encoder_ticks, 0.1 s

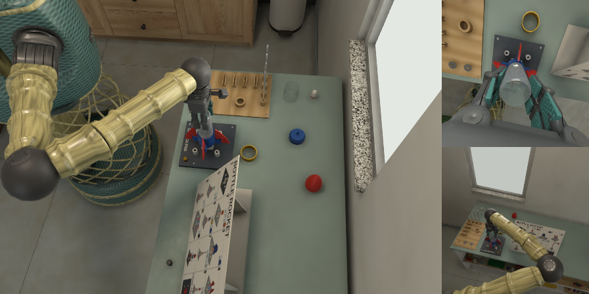R joints 158 68 23 123 -73 -78 62, 562 -425 190, -1 1 -100, -37 -93 0, 46. Torso joints 595. Base. Camera 577 -1101 1236, 2 47 -88, 99 -16 -6
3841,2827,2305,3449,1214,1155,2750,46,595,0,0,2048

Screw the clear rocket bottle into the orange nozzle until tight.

3854,2818,2282,3448,1225,1176,3032,37,595,0,0,2048
